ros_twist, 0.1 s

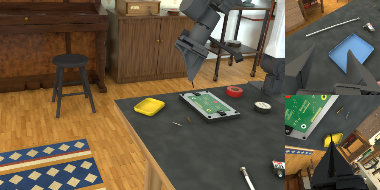R 424 -231 102, 52 19 -83, 35 84 41, 2. L 308 382 121, 69 -57 -45, -69 -71 -15, 75. Camera 797 488 407, -27 -87 -42, -96 27 6

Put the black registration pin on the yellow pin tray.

right_twist: {linear: {x: 0.120, y: -0.018, z: 0.001}, angular: {x: 0.56, y: 0.27, z: -0.46}}
right_gripper: {position: 0.000}
left_twist: {linear: {x: 0.000, y: 0.000, z: 0.000}, angular: {x: 0.00, y: 0.00, z: 0.00}}
left_gripper: {position: 0.075}
